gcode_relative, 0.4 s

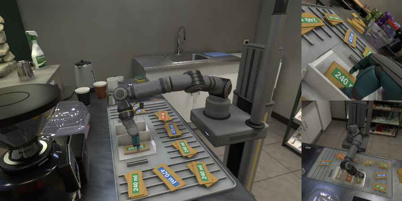R 554 199 30, -9 -1 -100, -4 100 0, 25, tips 13 14 104, 13 65 106, 5 37 62. Base. Camera 632 835 509, -20 -89 -40, -97 24 -3

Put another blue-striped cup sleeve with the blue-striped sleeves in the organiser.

G91 G1 X-1.8 Y5.4 Z38.6 A0.6 B1.2 C-4.7 S24.9
